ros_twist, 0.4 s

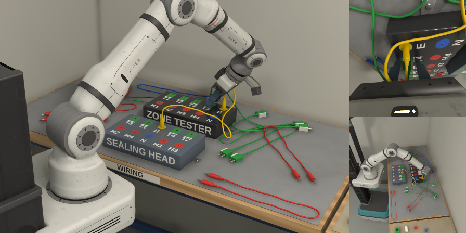R 645 61 69, -14 54 -83, -97 -24 1, 40. Base. Camera -632 -1001 805, 65 63 -43, 70 -71 2

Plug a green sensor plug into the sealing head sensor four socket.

twist: {linear: {x: 0.013, y: -0.047, z: 0.148}, angular: {x: -0.01, y: -0.01, z: 0.01}}
gripper: {position: 0.040}
cmd_vel: {linear: {x: 0.000, y: 0.000}, angular: {z: 0.000}}
